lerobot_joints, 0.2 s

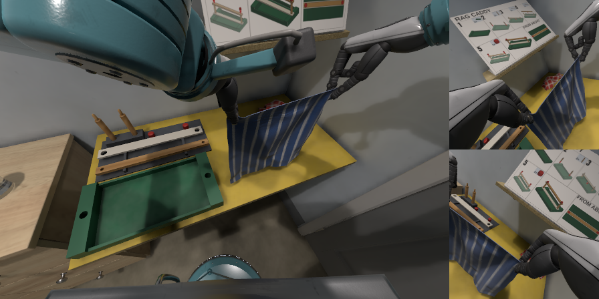R joints 105 69 -62 115 96 -79 29, 485 -259 297, -5 16 -99, 92 39 1, 0, tips 15 39 125, 16 53 126, 7 45 63. L joints 126 20 -80 128 73 -91 114, 409 -28 297, 9 -29 -95, -99 2 -10, 0, tips 15 -40 125, 17 -51 126, 6 -45 63. Torso joints 215. Base. Head -2 52. Camera 183 -3 481, 62 -2 -79, -4 -100 0
{"right_j1.pos": 105.0, "right_j2.pos": 69.2, "right_j3.pos": -62.1, "right_j4.pos": 115.0, "right_j5.pos": 96.1, "right_j6.pos": -79.1, "right_j7.pos": 28.5, "right_grip.pos": 0, "right_thumb_x.pos": 15.2, "right_thumb_y.pos": 39.4, "right_thumb_z.pos": 125.2, "right_index_x.pos": 16.4, "right_index_y.pos": 52.6, "right_index_z.pos": 125.9, "right_middle_x.pos": 6.5, "right_middle_y.pos": 44.9, "right_middle_z.pos": 62.8, "left_j1.pos": 125.6, "left_j2.pos": 19.6, "left_j3.pos": -79.7, "left_j4.pos": 128.3, "left_j5.pos": 72.7, "left_j6.pos": -90.6, "left_j7.pos": 114.3, "left_grip.pos": 0, "left_thumb_x.pos": 15.0, "left_thumb_y.pos": -39.8, "left_thumb_z.pos": 125.4, "left_index_x.pos": 16.6, "left_index_y.pos": -51.4, "left_index_z.pos": 125.6, "left_middle_x.pos": 6.2, "left_middle_y.pos": -44.9, "left_middle_z.pos": 62.9, "t1.pos": 215.1, "forward.pos": 0.0, "left.pos": 0.0, "turn_left.pos": 0.0, "pan.pos": -2.0, "tilt.pos": 52.0}

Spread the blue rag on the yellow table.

{"right_j1.pos": 105.0, "right_j2.pos": 69.2, "right_j3.pos": -62.1, "right_j4.pos": 114.9, "right_j5.pos": 96.2, "right_j6.pos": -79.0, "right_j7.pos": 28.5, "right_grip.pos": 1, "right_thumb_x.pos": 16.7, "right_thumb_y.pos": 53.1, "right_thumb_z.pos": 120.5, "right_index_x.pos": 19.2, "right_index_y.pos": 39.5, "right_index_z.pos": 121.2, "right_middle_x.pos": 6.5, "right_middle_y.pos": 44.1, "right_middle_z.pos": 63.3, "left_j1.pos": 125.7, "left_j2.pos": 19.6, "left_j3.pos": -79.6, "left_j4.pos": 128.2, "left_j5.pos": 72.8, "left_j6.pos": -90.6, "left_j7.pos": 114.3, "left_grip.pos": 0, "left_thumb_x.pos": 16.2, "left_thumb_y.pos": -54.0, "left_thumb_z.pos": 120.7, "left_index_x.pos": 18.6, "left_index_y.pos": -39.2, "left_index_z.pos": 121.4, "left_middle_x.pos": 6.2, "left_middle_y.pos": -44.1, "left_middle_z.pos": 63.4, "t1.pos": 215.2, "forward.pos": -0.3, "left.pos": 0.2, "turn_left.pos": 0.0, "pan.pos": -2.0, "tilt.pos": 51.9}
